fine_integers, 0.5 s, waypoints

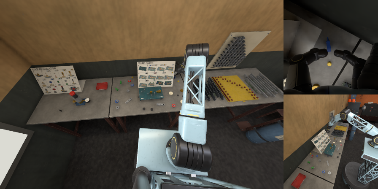R 932 -161 905, 23 15 -96, 54 -84 0, 17, tips 0 -21 158, 30 124 157, 0 19 161, -30 125 157. Base. Camera 12 209 1771, 56 4 -83, 7 -100 0
93159,-16068,90525,-29127,-8530,-4009,1653,0,-2087,15765,3034,12430,15726,0,1897,16063,-3034,12458,15675,0,0,0

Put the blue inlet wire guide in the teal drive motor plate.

92906,-15590,87545,-29185,-8409,-4060,1675,0,-2102,15774,3034,12436,15771,0,1905,16054,-3034,12418,15718,2,0,0
